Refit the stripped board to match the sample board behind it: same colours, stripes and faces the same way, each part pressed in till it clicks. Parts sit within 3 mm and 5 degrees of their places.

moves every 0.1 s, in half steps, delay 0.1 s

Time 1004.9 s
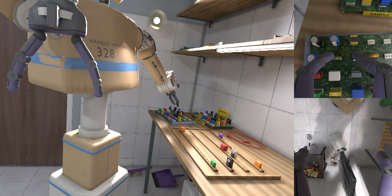C511 R464517334500600500598500518126t500426646i500574647e415441311 L566575600551583522540500409033t500525646i500475647e534530523

L465508565506500490500
L475504545504500494500
L483502526504500496500
hold
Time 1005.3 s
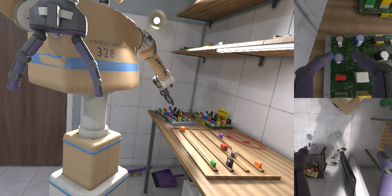C511 R464517335500600500598500518126t500426646i500574647e415441311 L560577613558578524540499408034t500525646i500475647e534523535

hold
hold
hold
L498510500t500499500i500501500
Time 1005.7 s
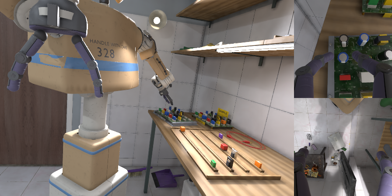C511 R464517335500600500598500518126t500426646i500574647e416441311 L559577615558577525540500408034t500525646i500475647e534522536

L500524502
L500532500
L498530500
L498522500
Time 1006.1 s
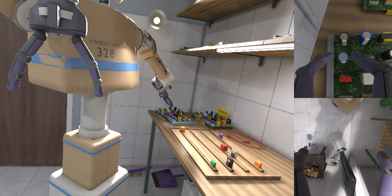C511 R464517335500600500598500518126t500426646i500574647e415441311 L559582615558577525540500408032t500524646i500476647e533522537

L498512500
hold
hold
hold
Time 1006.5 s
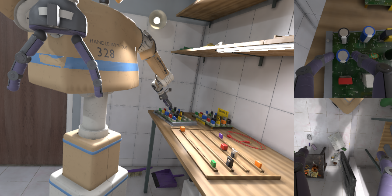C511 R464517335500600500598500518126t500426646i500574647e415441311 L559586615558577525540500408032t500524646i500476647e533522537

Lt500494500i500505500
hold
Lt500494500i500505500
Lt500495500i500505500
Lt500498499i500502499
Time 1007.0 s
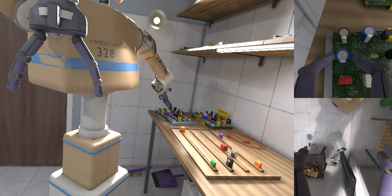C511 R464517335500600500598500518126t500426646i500574647e415441311 L559586615558577526540500408023t500519647i500480647e533522537

Lt500490496i500514495
Lt500482492i500526488
Lt500477489i500533483
L498496500498500502500
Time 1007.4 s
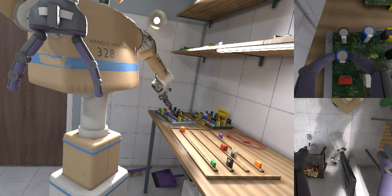C511 R464517335500600500598500518126t500426646i500574647e415441311 L559586615558577525540500408020t500517646i500481646e533522537

L502494502494500512500t500483493i500525489
L504496504490500522500t500490497i500516495
L502502502492500518500i500515495
L500508500
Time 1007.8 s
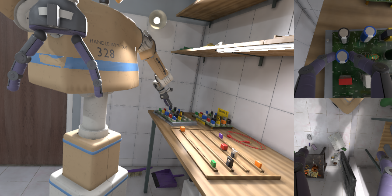C511 R464517335500600500598500518126t500426646i500574647e415441311 L560586616552583522540500408019t500517646i500481646e532521539

L500512500t500487495i500519493
L500514500t500485494i500522491
L500512500t500483492i500525489
L500508500t500481492i500527488
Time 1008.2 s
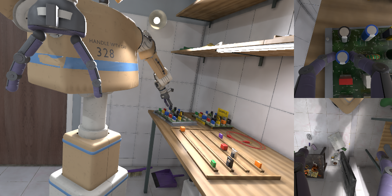C511 R463517334500600500598500518126t500426646i500574647e415441311 L560587616549584522540500408018t500517646i500482646e531521540

L498500498t500479490i500530486
L498494498t500478490i500531485
Le504494502
L498494500500500500500t500480491i500528487
